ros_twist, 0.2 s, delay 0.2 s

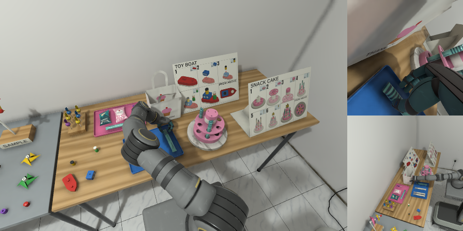R 545 -5 37, -18 -1 -98, 7 -100 0, 23, tips 13 22 104, 18 57 105, 3 58 105. Base. Camera 14 134 774, 63 -22 -75, -33 -94 0

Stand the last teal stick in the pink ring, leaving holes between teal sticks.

twist: {linear: {x: 0.004, y: 0.003, z: -0.019}, angular: {x: 0.00, y: 0.00, z: 0.00}}
gripper: {position: 0.023}
thumb: {thumb_x: 0.000, thumb_y: 0.000, thumb_z: 0.000}
index: {index_x: 0.000, index_y: 0.000, index_z: 0.000}
middle: {middle_x: 0.000, middle_y: 0.000, middle_z: 0.000}
cmd_vel: {linear: {x: 0.000, y: 0.000}, angular: {z: 0.00}}
